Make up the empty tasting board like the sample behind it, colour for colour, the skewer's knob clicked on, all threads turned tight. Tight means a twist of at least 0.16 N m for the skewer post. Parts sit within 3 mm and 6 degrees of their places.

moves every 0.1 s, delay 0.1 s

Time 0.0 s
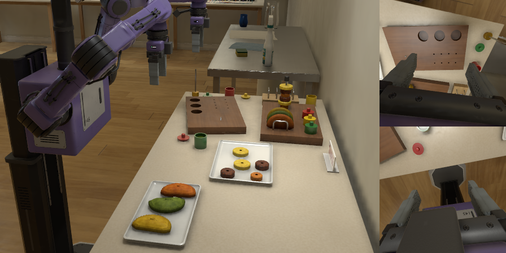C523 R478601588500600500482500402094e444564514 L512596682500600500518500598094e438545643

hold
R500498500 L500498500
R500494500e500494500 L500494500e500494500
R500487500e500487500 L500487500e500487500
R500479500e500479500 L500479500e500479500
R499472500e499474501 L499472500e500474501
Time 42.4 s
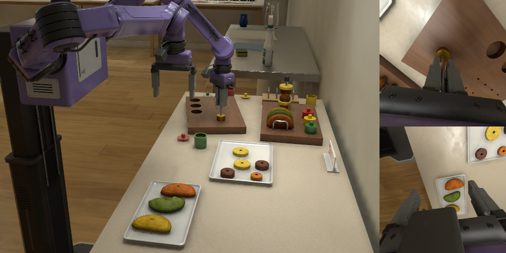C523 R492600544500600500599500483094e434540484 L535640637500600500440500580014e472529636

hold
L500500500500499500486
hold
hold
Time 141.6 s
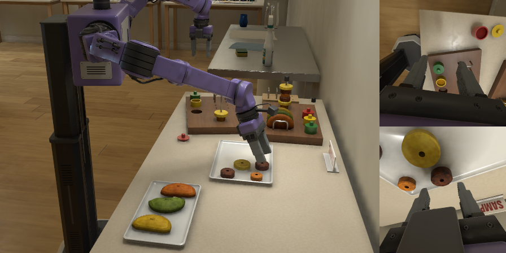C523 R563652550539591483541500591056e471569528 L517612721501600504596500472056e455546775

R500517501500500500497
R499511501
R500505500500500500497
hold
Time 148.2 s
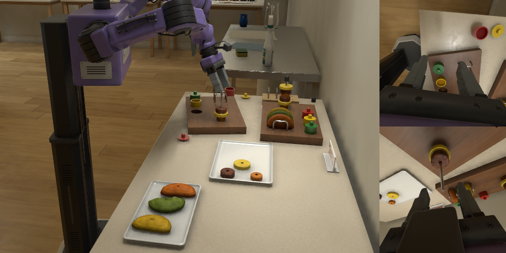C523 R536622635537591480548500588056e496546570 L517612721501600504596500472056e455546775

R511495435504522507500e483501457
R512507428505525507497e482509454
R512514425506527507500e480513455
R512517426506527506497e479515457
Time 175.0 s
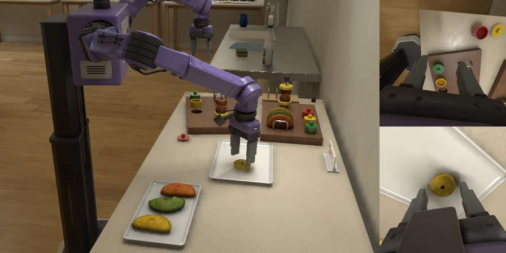C523 R546654552500600500555500417064e473563530 L517612721501600504596500472056e455546775

R500517500
R500510501500500500497
hold
R500501500500500500497
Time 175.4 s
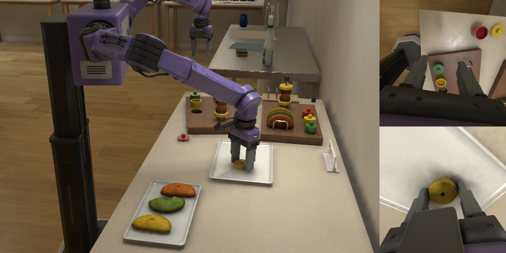C523 R546661552500600500555500417058e475565532 L517612721501600504596500472056e455546775

hold
R500500500500500500497
hold
R500500500500500500497
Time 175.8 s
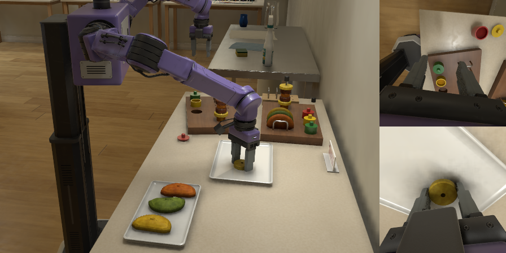C523 R546661553500600500555500417052e475565532 L517612721501600504596500472056e455546775

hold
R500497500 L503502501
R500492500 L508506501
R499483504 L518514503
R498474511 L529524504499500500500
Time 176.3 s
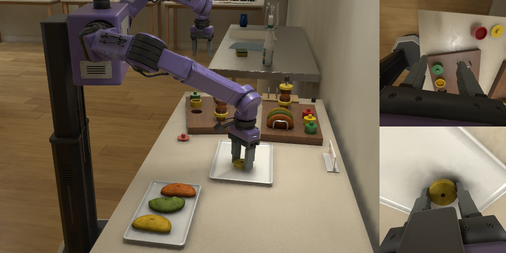C523 R546660553500600500555500417051e475565532 L518613721501600504596500472056e456546774

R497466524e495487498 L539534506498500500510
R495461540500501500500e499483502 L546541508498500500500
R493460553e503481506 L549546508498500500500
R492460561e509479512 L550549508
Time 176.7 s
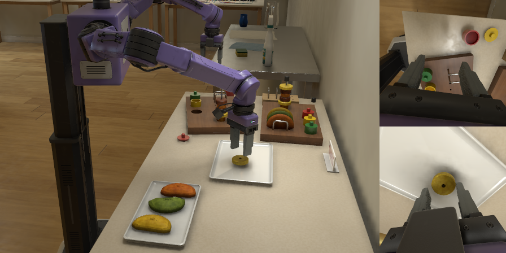C523 R545649561500600500555500416049e474561531 L531623723500600503596501472066e464547770

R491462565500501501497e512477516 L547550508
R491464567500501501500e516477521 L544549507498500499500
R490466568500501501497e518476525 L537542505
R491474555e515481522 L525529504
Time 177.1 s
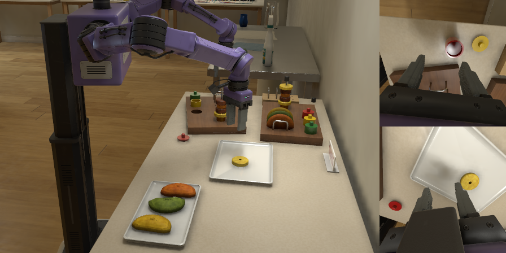C523 R542637582500600500554500416043e477554535 L546639725499600501596501472066e476553763

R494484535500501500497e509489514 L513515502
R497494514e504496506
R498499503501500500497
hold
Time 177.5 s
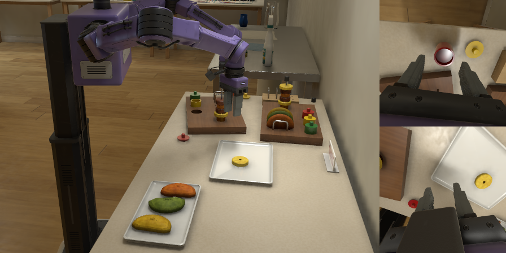C523 R541631593500600499553499415037e481549541 L550645726500600500596500472066e481557760

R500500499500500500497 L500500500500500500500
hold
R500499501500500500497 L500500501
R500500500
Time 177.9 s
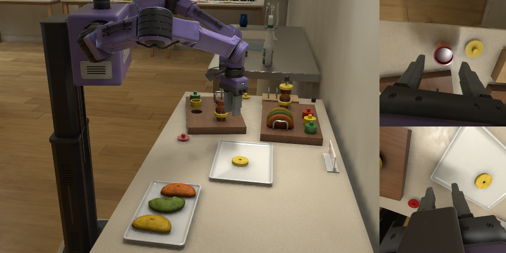C523 R541631593500600500553500415031e481549541 L550645726500600500596500472066e481557760

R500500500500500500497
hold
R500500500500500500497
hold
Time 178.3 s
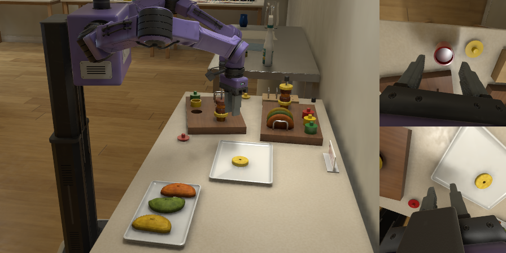C523 R541631593500600500553500415025e481549541 L550645726500600500596500472066e481557760

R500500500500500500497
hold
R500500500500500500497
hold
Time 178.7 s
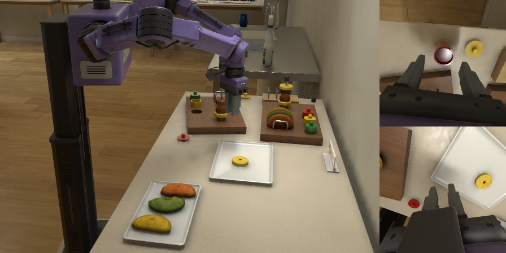C523 R541631593500600500553500415019e481549541 L550645726500600500596500472066e481557760

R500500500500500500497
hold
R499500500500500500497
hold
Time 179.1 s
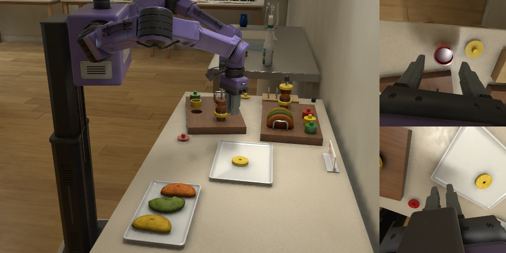C523 R541631593500600500553500415013e481549541 L550645726500600500596500472066e481557760

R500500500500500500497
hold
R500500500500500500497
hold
